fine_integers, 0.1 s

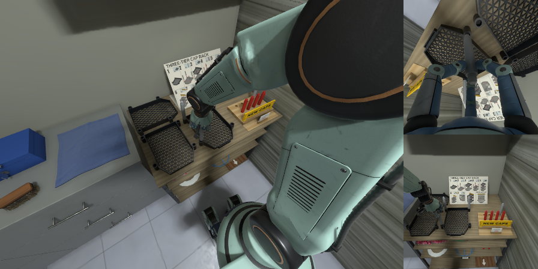R 420 27 178, 28 -10 -96, 87 44 21, 18, tips 0 -17 146, 15 9 147, -14 8 146. Base. Camera 41 182 691, 53 -22 -82, -39 -92 0
42033,2668,17845,15185,24083,982,1848,0,-1737,14623,1549,903,14659,-1412,838,14591,0,0,0

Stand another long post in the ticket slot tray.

42204,2814,17345,15181,24084,991,371,0,-787,14200,418,100,14057,-500,303,14085,3,1,0
